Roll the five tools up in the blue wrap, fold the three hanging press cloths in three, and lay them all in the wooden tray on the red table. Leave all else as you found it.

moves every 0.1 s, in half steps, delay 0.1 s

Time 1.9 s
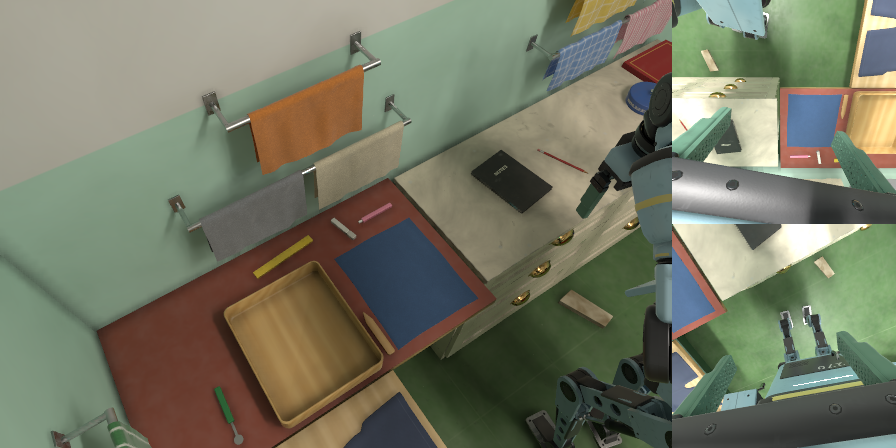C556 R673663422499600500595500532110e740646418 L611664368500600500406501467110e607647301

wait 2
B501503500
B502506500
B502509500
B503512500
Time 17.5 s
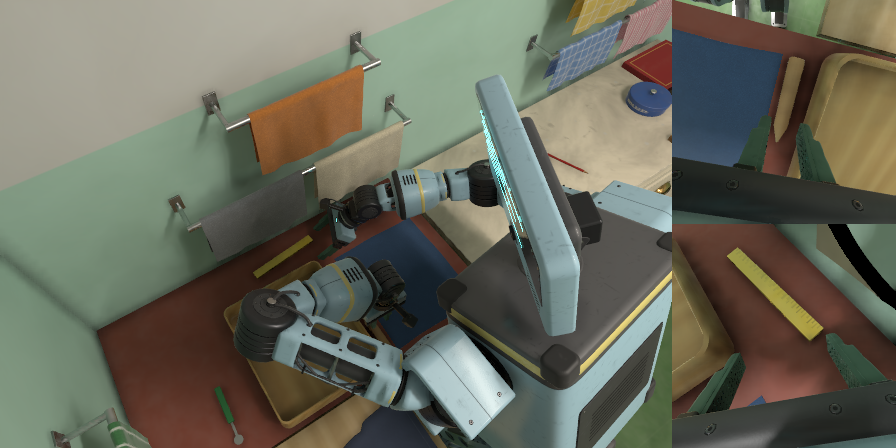C556 R479797433436576490486500599089e589741440 L520787367499600500415499447029e466695328

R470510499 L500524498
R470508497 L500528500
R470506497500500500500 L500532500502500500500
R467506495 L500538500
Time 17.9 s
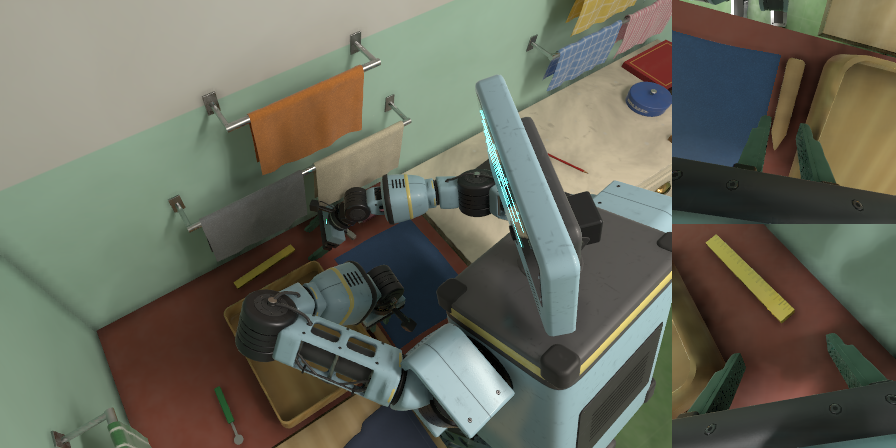C556 R472799434436577491486500599089e582741432 L520793366499600500415499447029e466698330

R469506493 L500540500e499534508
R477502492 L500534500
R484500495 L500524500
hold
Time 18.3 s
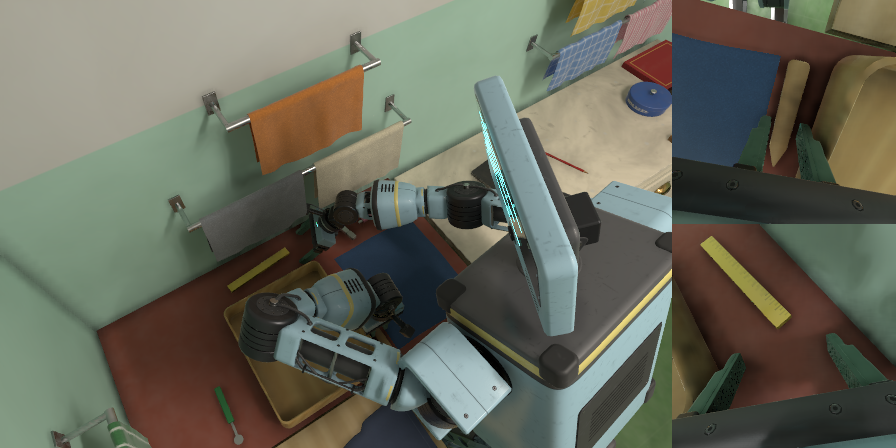C556 R466801432437577491486500599089e573740421 L519801366500600500415500447029e465705332

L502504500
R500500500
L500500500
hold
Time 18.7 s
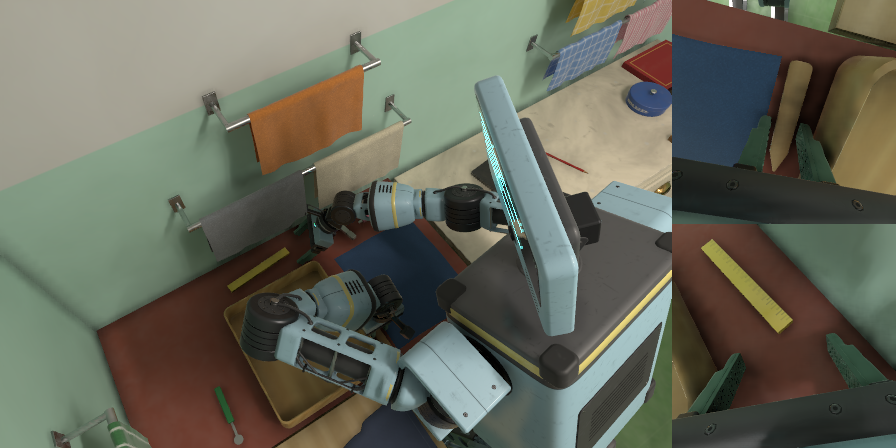C556 R465800432436577491486500599089e573739421 L520802366500600501415500447029e466706332

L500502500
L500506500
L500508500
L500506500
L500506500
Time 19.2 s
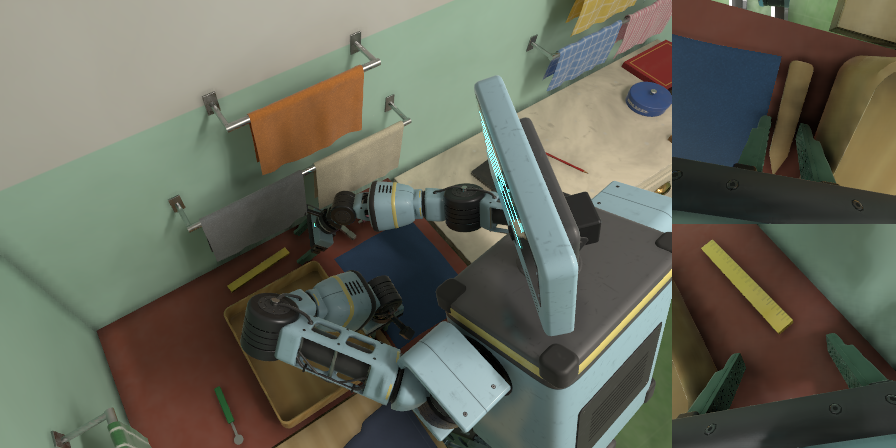C556 R465800432436577491486500599089e573739421 L520804366500600500415500447029e466706332

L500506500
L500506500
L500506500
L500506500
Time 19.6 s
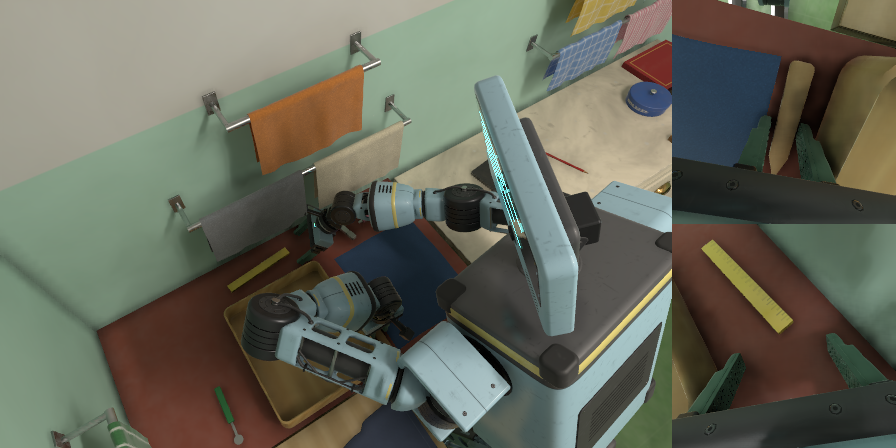C556 R465800432436577491486500599089e573739421 L520805366499600501415500447029e466707333

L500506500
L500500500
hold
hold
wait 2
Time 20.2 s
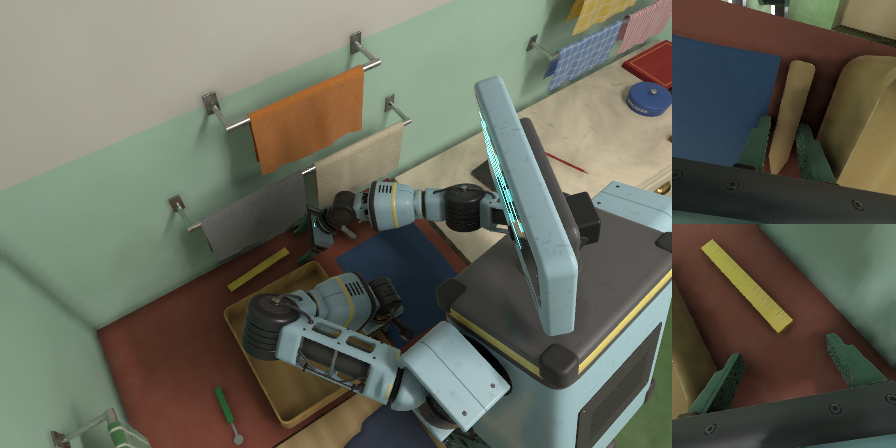C556 R465800432436577491486500599089e573739421 L520805366500600501415500447029e466707333

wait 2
R500502500
R500506500
R500508500
R500506500
R500506500
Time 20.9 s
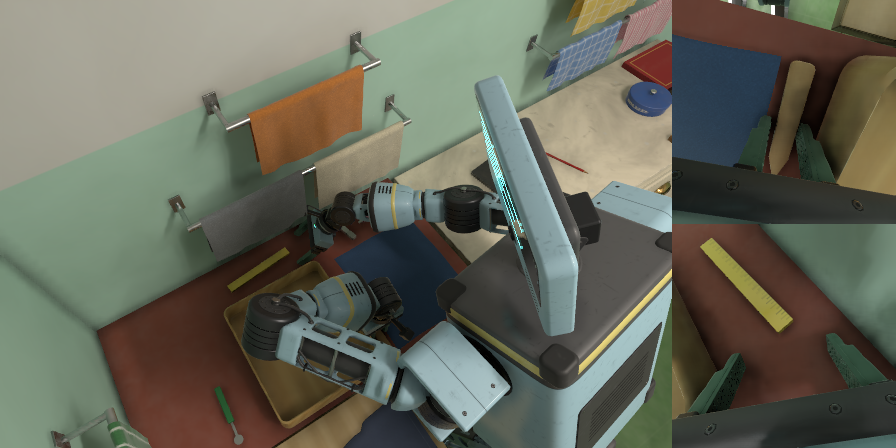C556 R465802432436577491486500599089e572740420 L520805366500600501415500447029e466707333

R500508500
R500508500
R500506500
R500506498
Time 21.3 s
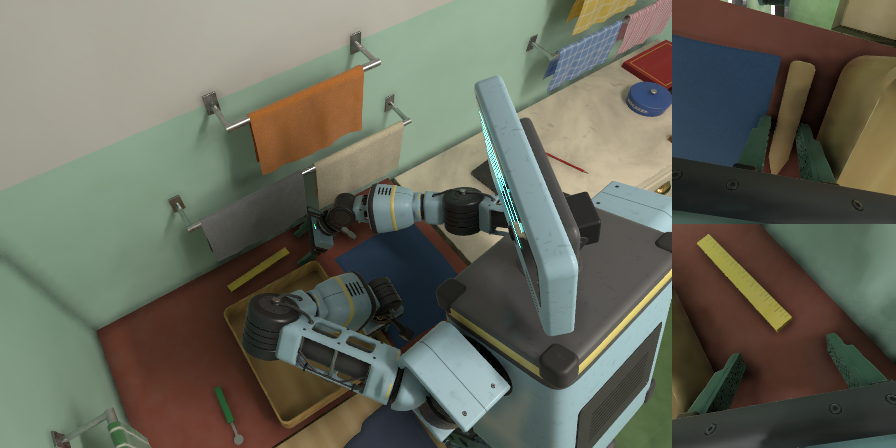C556 R465803432436577491486500599089e572740418 L520805366500600501415500447029e466707333

R500506500
R500506502
R500506502
R500500500
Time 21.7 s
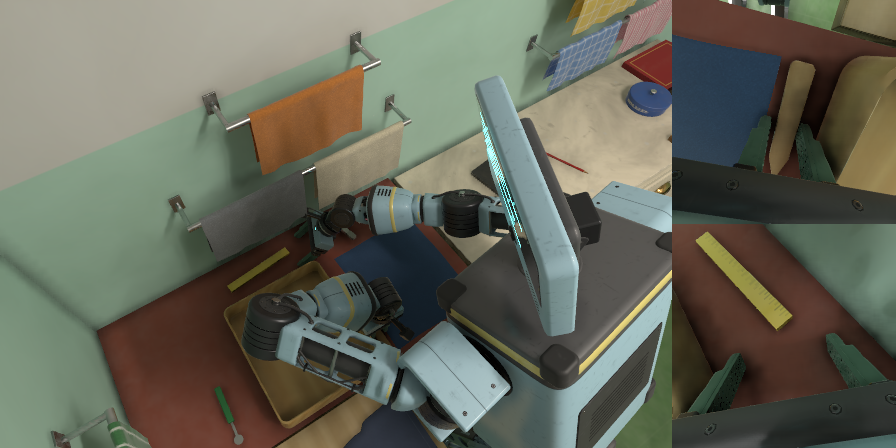C556 R465804432436577491486500599089e571740417 L520805366499600501415500447029e466707333

hold
hold
hold
hold
hold
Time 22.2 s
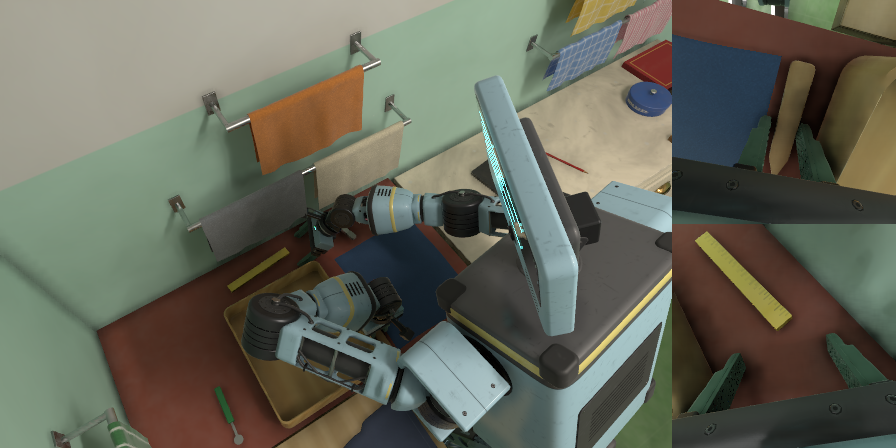C556 R465804432436577492486500599089e571740417 L520805366500600501415500447029e466707333

L500498500
L500498498500500500481
hold
hold
hold
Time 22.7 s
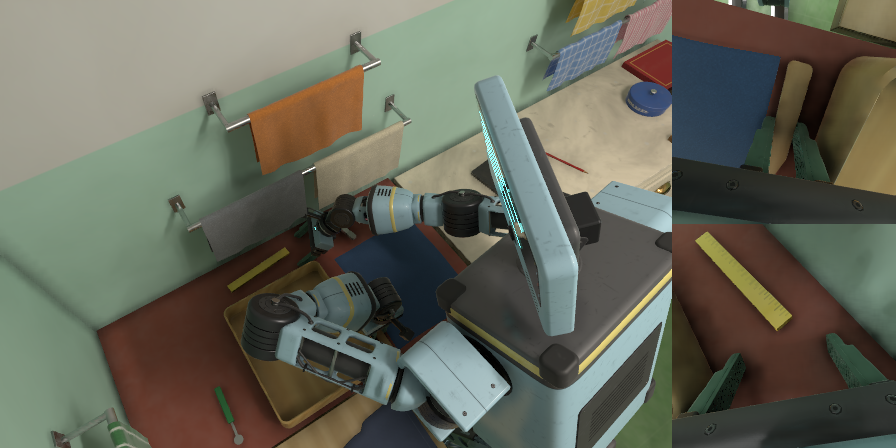C556 R465804432436577491486500599089e571740417 L520805366500600501415500447021e466707333

hold
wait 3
R500498500 L500486500498500498500
R500494500 L500472502
R502492502 L500458502
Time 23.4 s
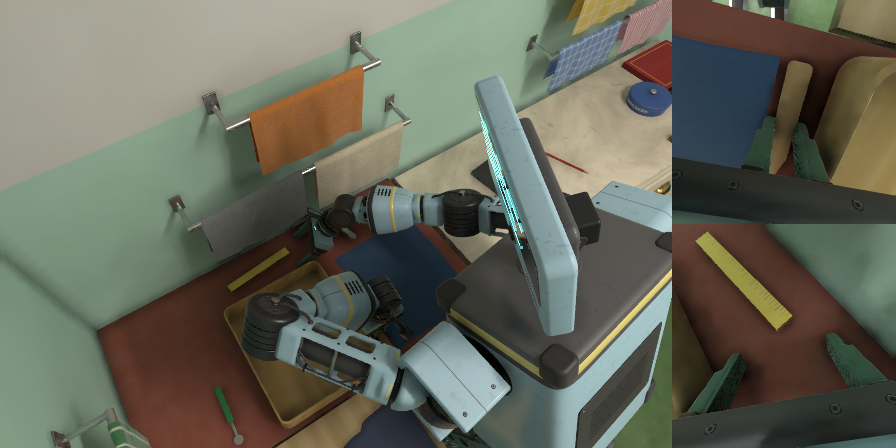C556 R465803432436577491486500599089e571740418 L520803366500600500415500447021e466706332

R504490502 L500448502
R504488500 L498444504
R504490500 L499446506e501464486
R504490500 L495446510e501466484
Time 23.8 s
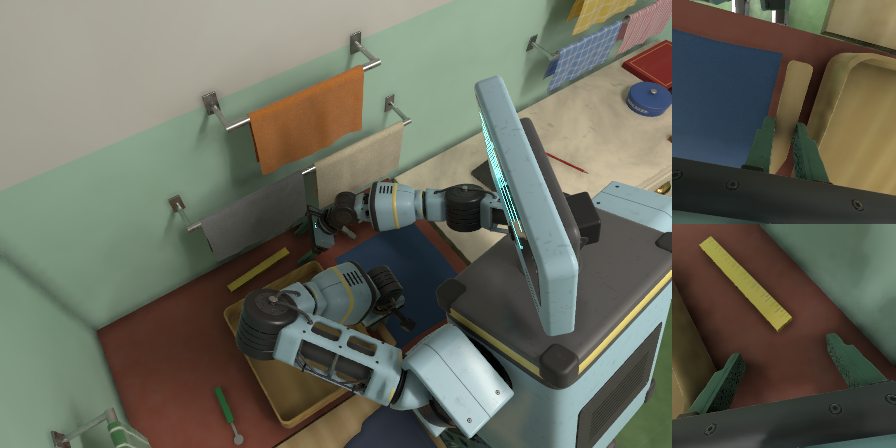C556 R466801432436577491486500599089e574740422 L520790367500600500415500447021e466696329

R506490501 L491448517e505468490
R508492501 L493460517
R506496499 L495474512
L497488506
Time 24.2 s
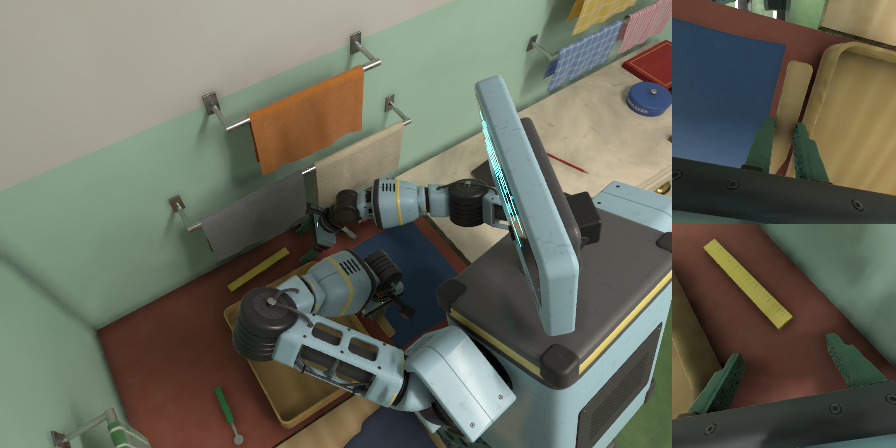C556 R467799432436577492486500599089e576740425 L518781370500600500415500447021e466691327

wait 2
L500500500
hold
R502498502 B500500501
R505498506500502500500 B500500503
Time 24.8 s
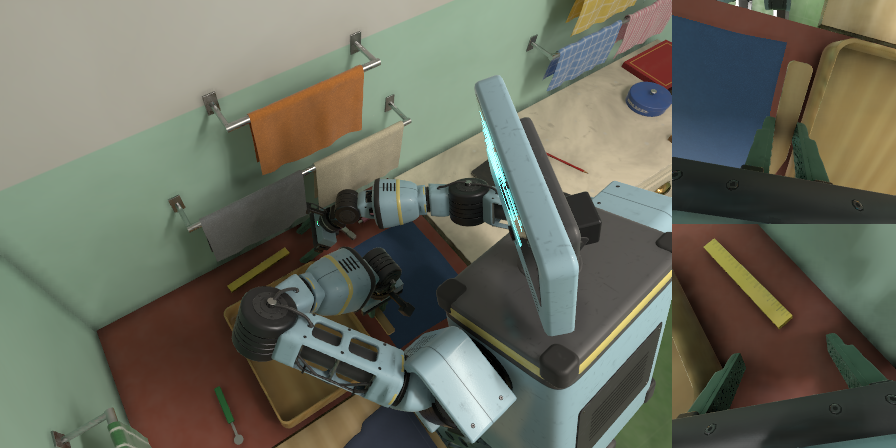C556 R467799432436577491486500599089e576740426 L518780371500600500415500447021e466690327

R507500511 B500500505
R511502515500502500500 B500500507
R514502519500504500500 B500500509
R516500521500506500500 B500500511
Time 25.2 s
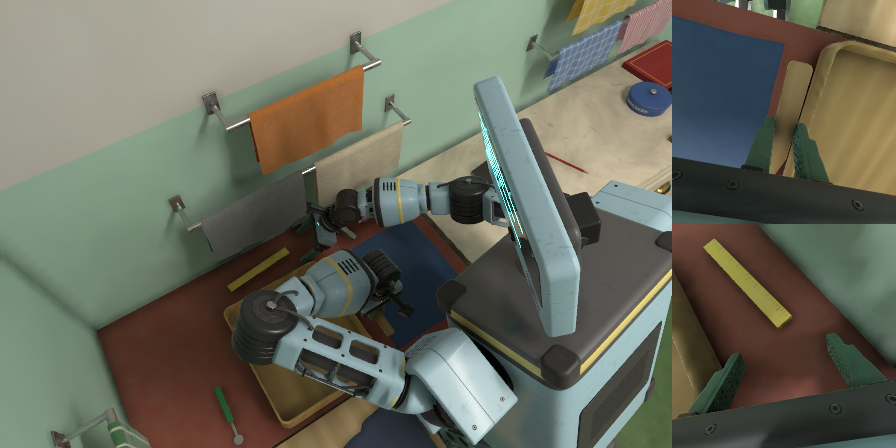C556 R467799432436577491486500599089e577741428 L517780370500600500416500446021e466690325

R518500525500506500500 B500500513
R521500528500506500500 B500500515
R523500530500506500500 B500500517
R525500534500506500500 B500500518
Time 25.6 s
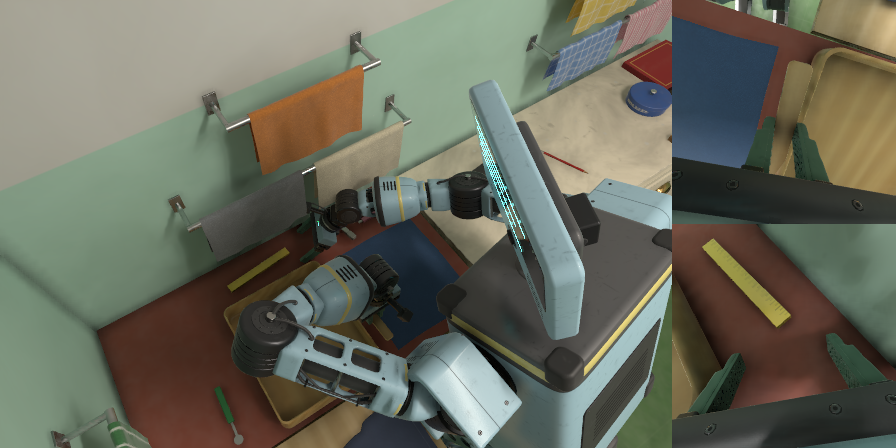C556 R467799432436577492487499599089e577741432 L516780366500600500418500442021e467690320

R527500536500508500500 B500500519
R529500538500508500500 B500500520
R532500539500508500500e531496535 B500500521
R532500541500508500500e531494537 B500500522
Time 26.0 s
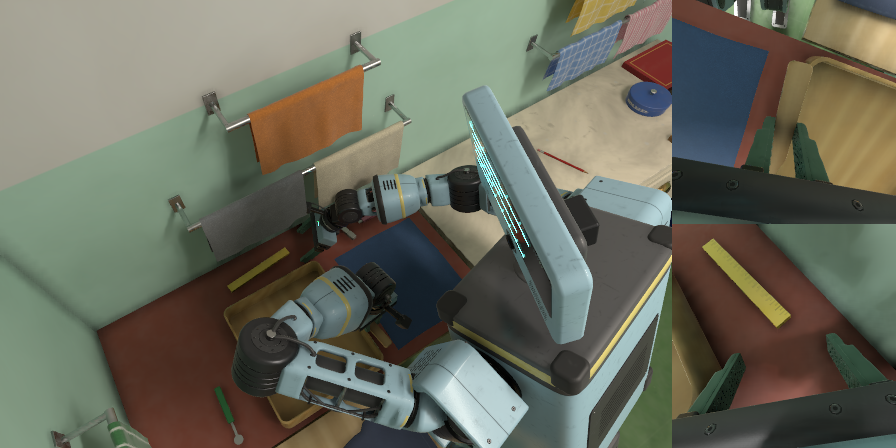C556 R467799432436577492487499599089e578742440 L514781360500600500422500437021e468690310

R532500541500510500500 B500500523
R532502541500510500500 B500500523
R532500543500508500500 B500500523
R534500543498508498500 B500500524
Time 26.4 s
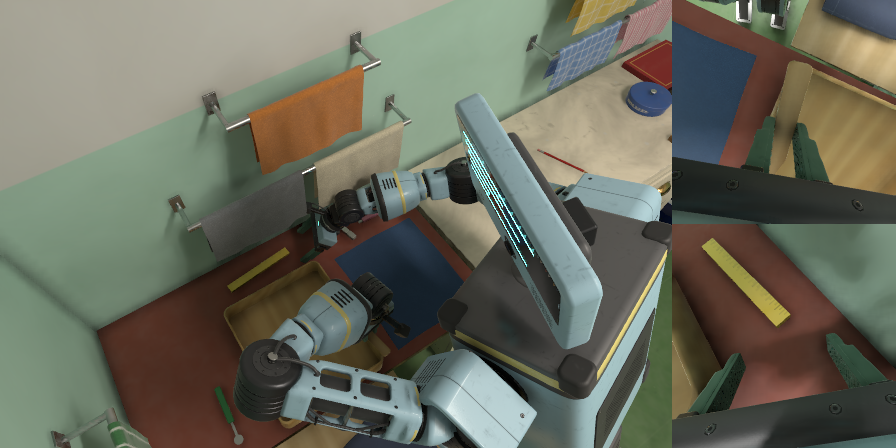C556 R467799432436576492487499599089e577742446 L512780354500600500427500432021e470690300

R534500543498510498500 B500500524
R532500543500510500500 B500500523
R532502541500508500500 B500500522
R532500539500508500500e530494527 B500500521
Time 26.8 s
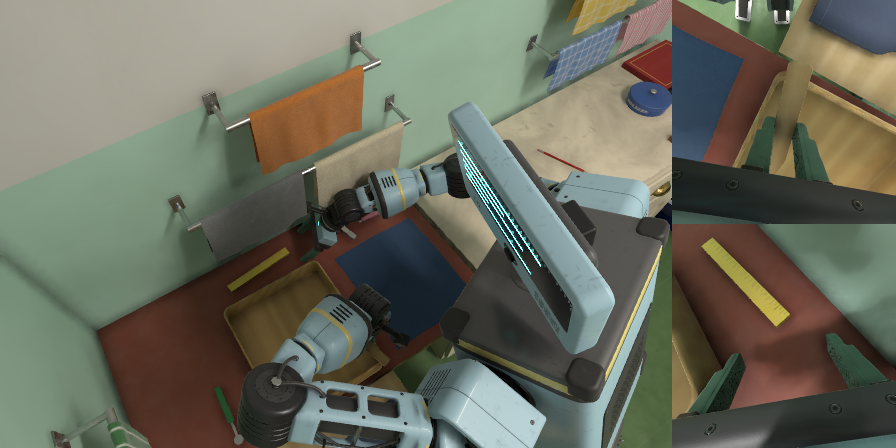C556 R467799432436577492487500599089e577742449 L511780349500600500432500427021e472690293

R529500538500508500500e528494528 B500500521
R525500536500508500500e528498524 B500500520
R525502534500508500500e528500522 B500500518
R523498532500508500500 B500500517
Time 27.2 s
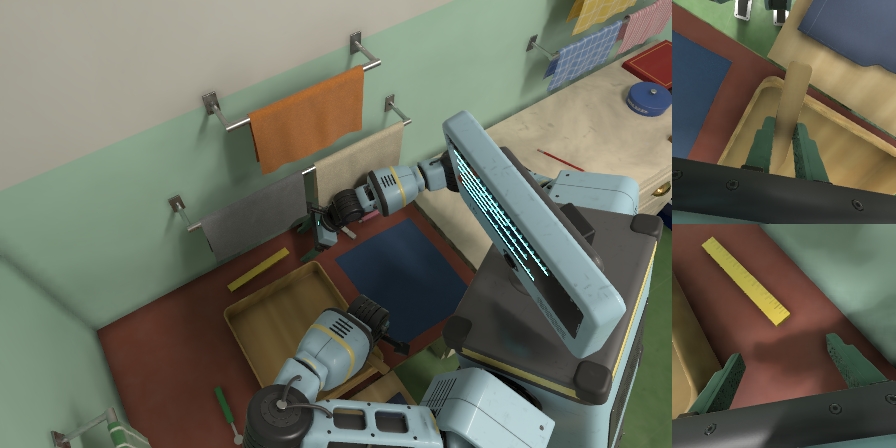C556 R467799432437577491487500599089e575742454 L510781343501600500436500423021e475690285

R523500528500506500500 B500500516
R518500525500504500500 B500500514
R516500523500504500500 B500500512
R514500517500504500500 B500500510
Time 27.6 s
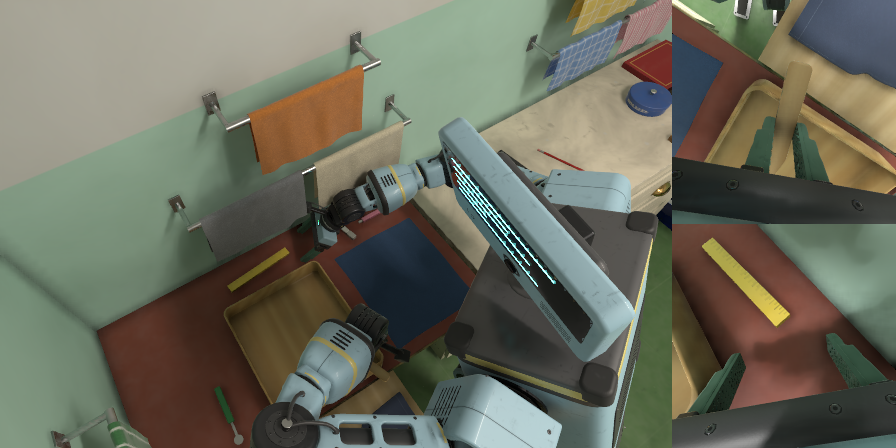C556 R467799432436577492487500599089e575741456 L510780338500600500440500420021e477690279

R511500515500504500500 B500500508
R509502511 B500500506
R507502507 B500500504
hold
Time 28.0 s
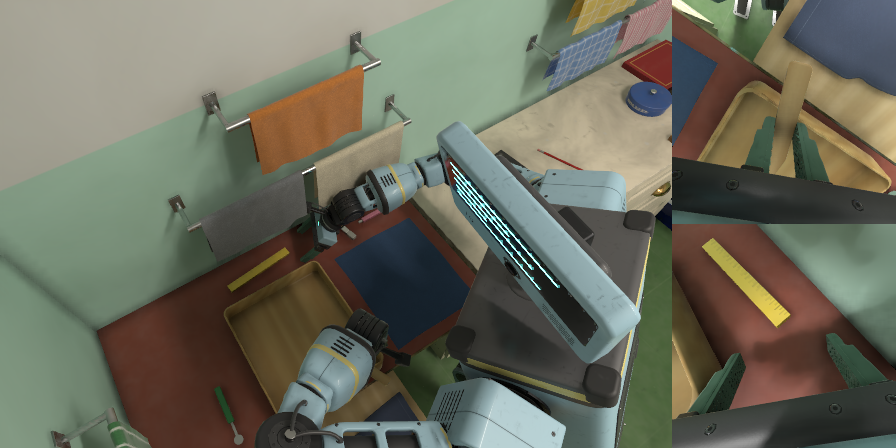C556 R467799432436577491487500599089e574742458 L510781336500600500442500418021e479690276

hold
R494500497500500498500
R485502493502502496497
R479502490501504494500
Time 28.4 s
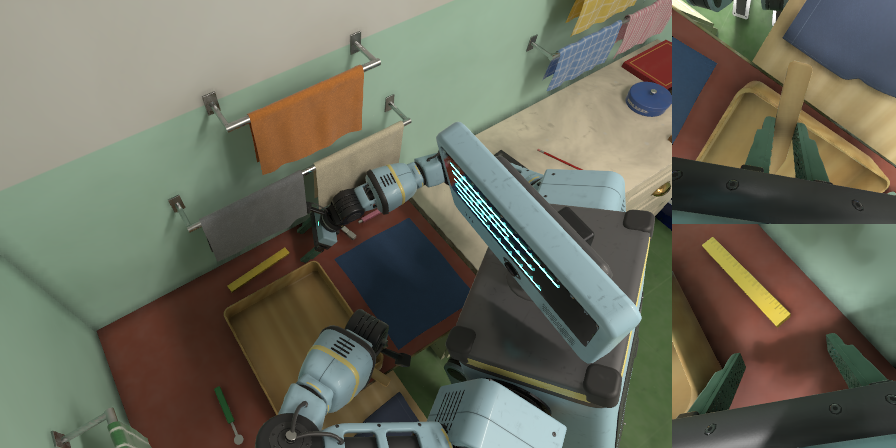C556 R467799432437577491486500599089e574741458 L510780336500600500443500418021e479690275

R475504490501504492500
R473504488501504492500
R475504486501504492500
R475504486501504492500
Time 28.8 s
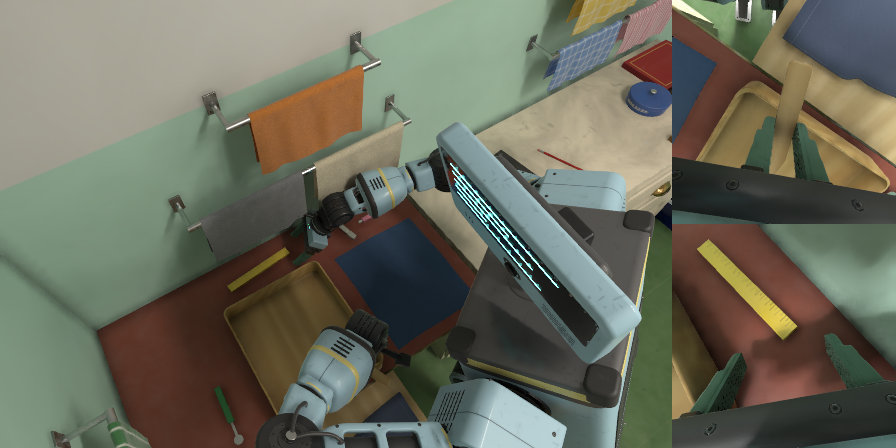C556 R461800429441581494489500599086e565741451 L510781336500600500443500418021e479690275

R473504486499504492496
R471502486499504494500
R471502486501504494496
R471502486502506496500
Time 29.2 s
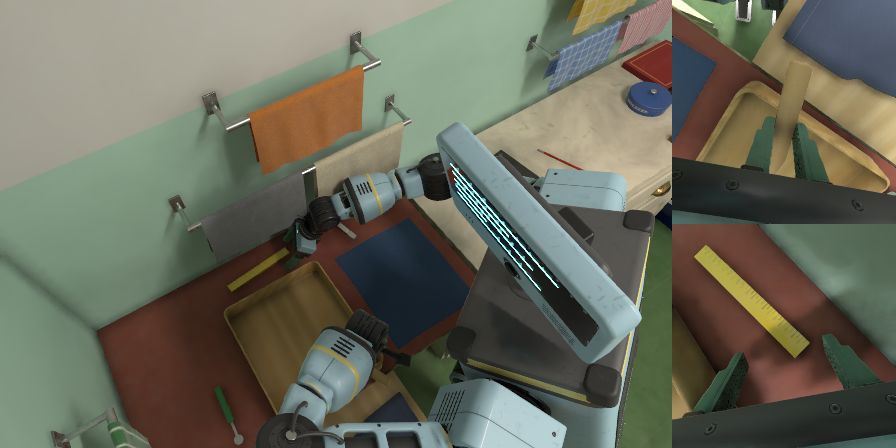C556 R455801426446584496492500600081e557740443 L510781336500600500443500418021e479690275

R471504484502506496500
R475506486
R481506490500502498500
R490510495
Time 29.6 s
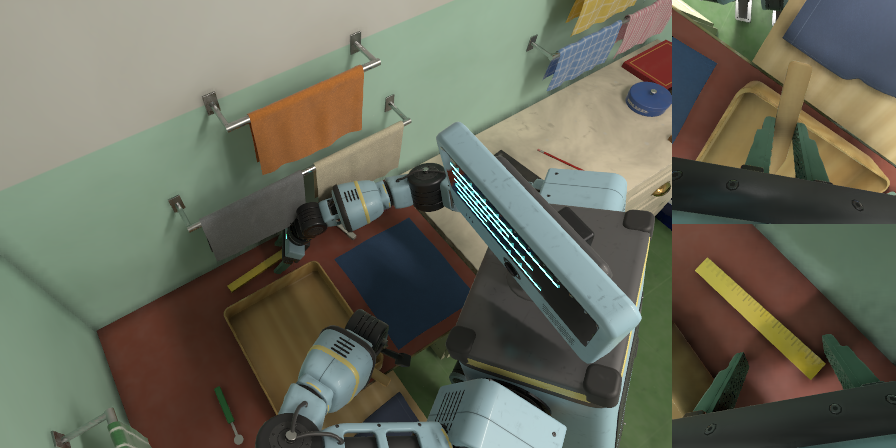C556 R449802423448586498496500600081e551739434 L510781336500600500443500418021e479690275

R494512497
hold
hold
hold
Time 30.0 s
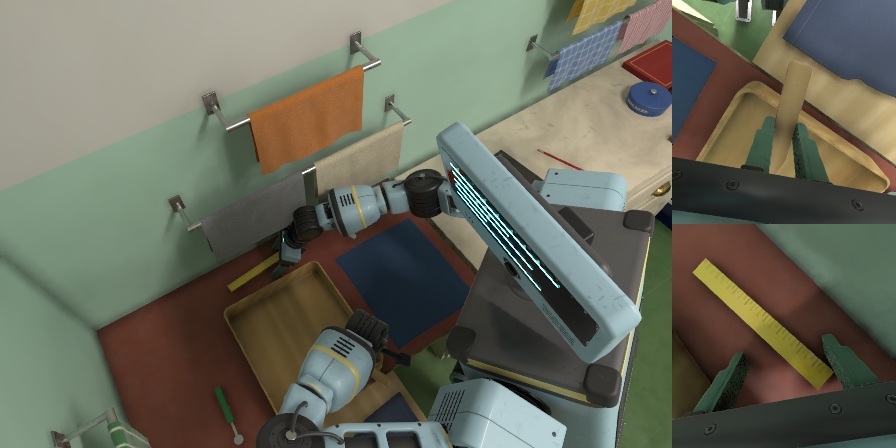C556 R448804423449586498496500600081e550740432 L510781336500600500443500418021e479690275

R502502500500498500495
R504502498500496500488
R505500494500492500500
R507500491500490500494
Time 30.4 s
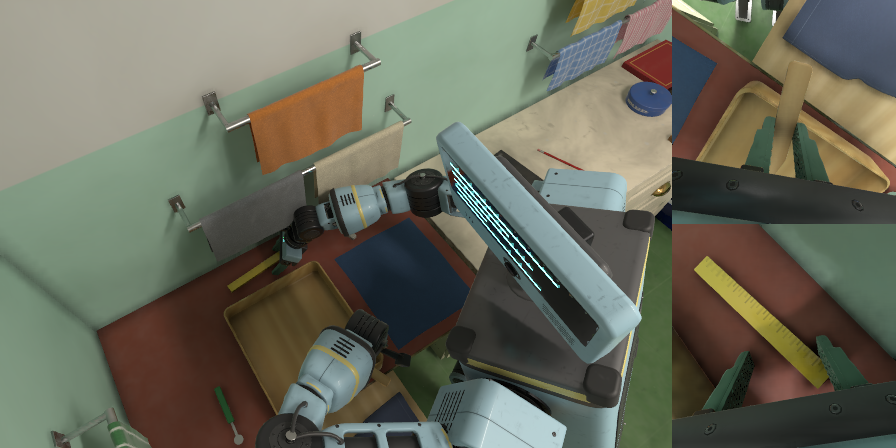C556 R448804422449586496493500600069e551740433 L510781336500600500443500418021e479690275

R509500493500490500500
R509500493500488500493
R507500493500488500500
R507500493500490500493
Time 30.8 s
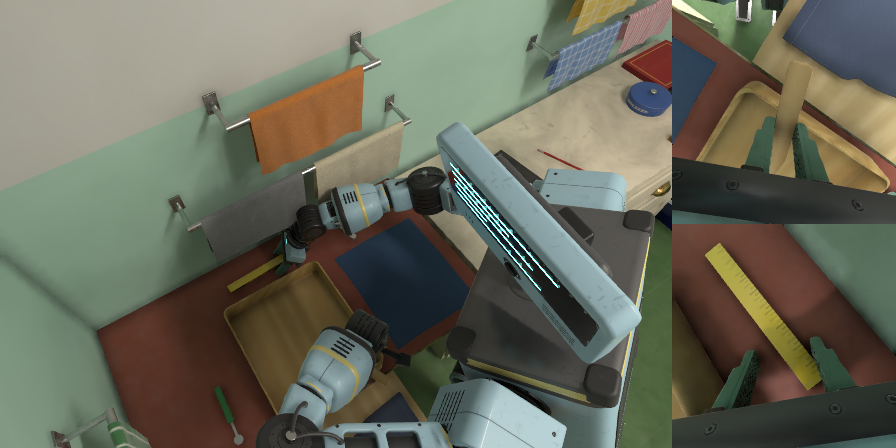C556 R450804421449586493485500599056e552741435 L510781336500600500443500418021e479690275

R507500491500490500500
R507500491500488500494
R507502493500488500500
R509502493500490500493
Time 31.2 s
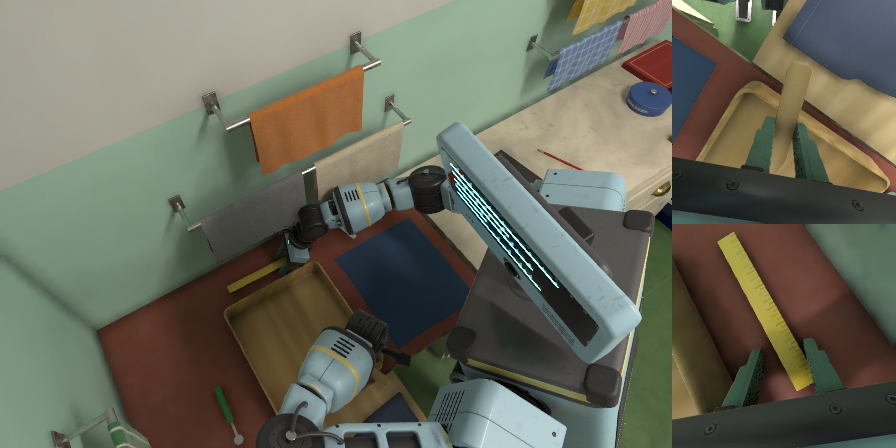C556 R452804419450586488476499597043e554741437 L510780336500600500443500418021e479690275

R509500493500490500500
R507500493498490500497e503496508
R505500494498492500500
R504500496500494500500
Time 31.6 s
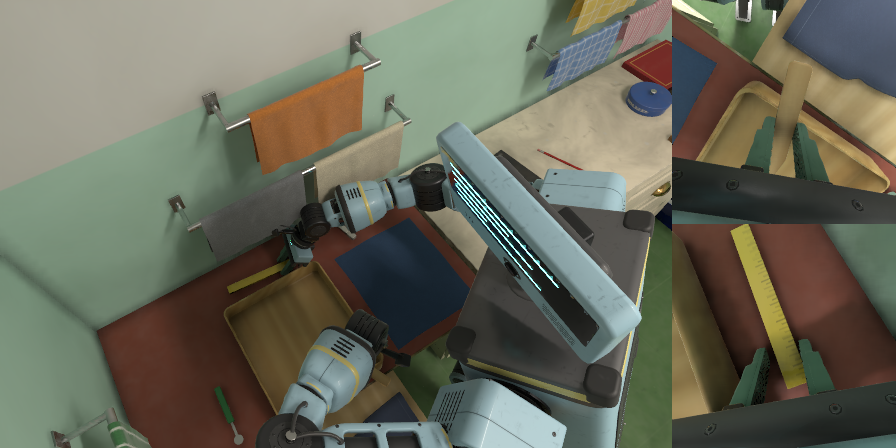C556 R453804418451586484470500595033e554741438 L510781336500600500443500418021e479690275

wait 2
R500500500
hold
R500500500500498500496
R502500498500494500500
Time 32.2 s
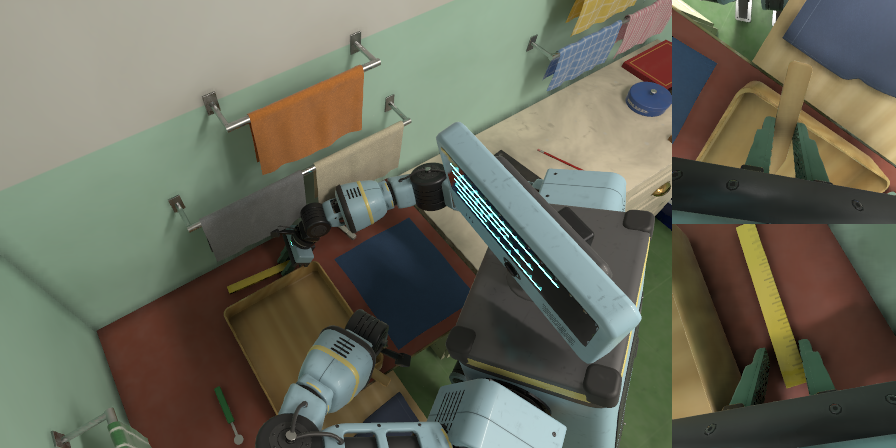C556 R454804417451586483468500595031e555741438 L510781336500600500443500418021e479690275

R504500496500492500495
R502500496500490498500
R502500496500492498500
R502500498500496500500
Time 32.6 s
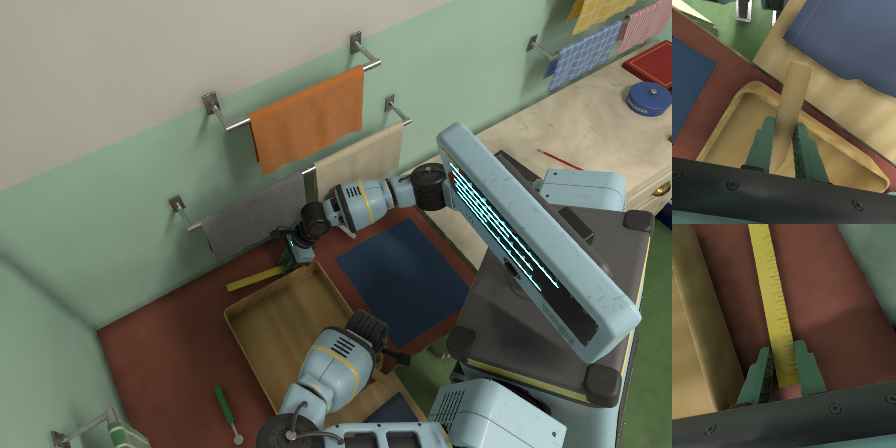C556 R454804416453586481462500593024e554741438 L510780336500600500443500418021e479690275

hold
R500500500
R500500500500500500490
R500500500500500500490
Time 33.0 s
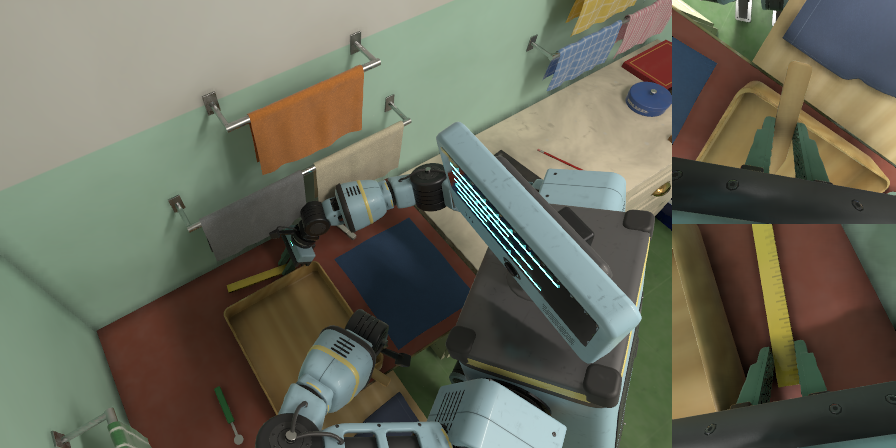C556 R454804416453586480461500592024e555741438 L510780336500600500443500418021e479690275

R500500500500500500490
hold
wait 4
R508490503498506502500
R519480508498512504500
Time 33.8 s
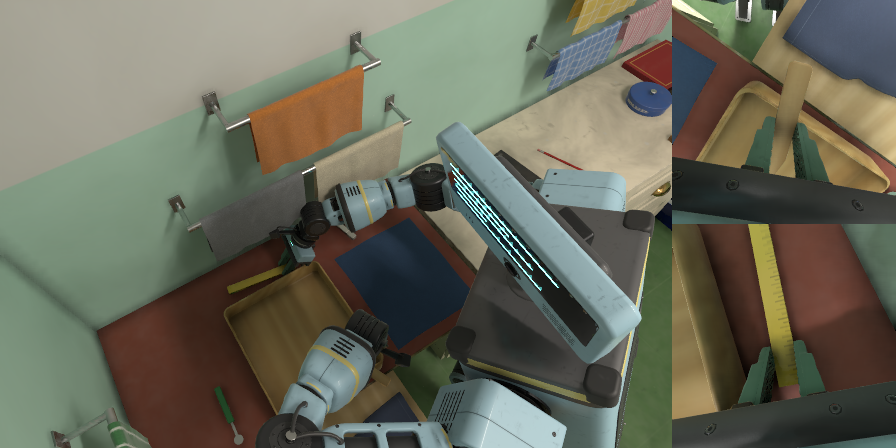C556 R454804416453586480461500592023e555741438 L510781336500600500443500418021e479690275

R532482519498514504500
R544488526498514502500
R553492532498512502500
R555492533500510502500
